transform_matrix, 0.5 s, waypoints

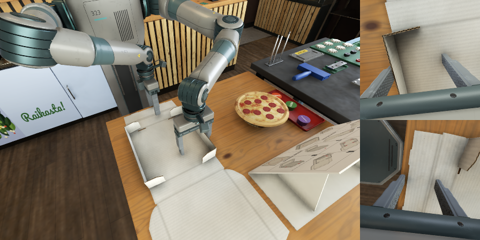R 394 27 20, 6 0 -100, 100 -1 6, 70. L 677 74 16, 0 2 -100, -5 -100 -2, 101. Base. Camera 1011 -139 571, -63 30 -72, 49 87 -6
right matrix: 0.009 0.998 0.061 0.394 1.000 -0.009 -0.004 0.027 -0.003 0.061 -0.998 0.020; gripper: 0.070
left matrix: 0.999 -0.045 0.002 0.677 -0.045 -0.999 0.018 0.074 0.002 -0.018 -1.000 0.016; gripper: 0.101
base: 0.000 0.000 0.000

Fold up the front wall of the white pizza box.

right matrix: 0.009 0.998 0.063 0.407 1.000 -0.009 -0.001 0.026 0.000 0.063 -0.998 0.011
left matrix: 0.999 -0.040 0.000 0.676 -0.040 -0.998 0.054 0.075 -0.002 -0.054 -0.999 0.005
